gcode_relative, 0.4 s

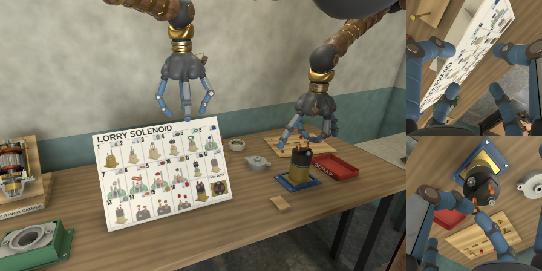R 405 -45 179, -1 0 -100, 100 1 -1, 8, tips 0 -13 163, 121 0 174, 0 15 163, -121 0 174. L 505 384 319, 0 0 -100, -17 -99 0, 83, tips 0 51 179, 52 0 179, 0 -51 178, -52 0 179. Base. Camera -191 553 569, 86 -28 -43, -32 -95 -3

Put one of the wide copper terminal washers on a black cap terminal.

T1 G91 G1 X0.4 Y0.3 Z-9.7 A0.0 B0.0 C0.0 S0.0
T2 G91 G1 X0.0 Y0.0 Z0.0 A0.0 B0.0 C0.0 S83.3
